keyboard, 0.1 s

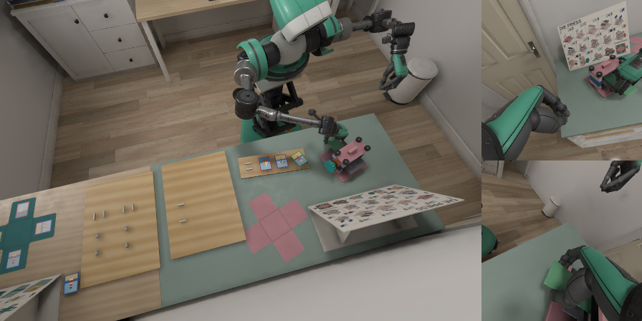R 401 962 570, 5 100 -7, 85 -1 53, 50, tips 15 15 124, 24 80 126, 6 80 125, -10 42 56, -22 42 51. L 609 808 747, -28 95 -13, -44 0 90, 0, tips 13 -43 124, 24 -50 125, 6 -53 125, -10 -41 60, -21 -40 55. Base. Camera 1021, -3 90 43, 100 4 0

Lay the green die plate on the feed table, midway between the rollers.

R> x15
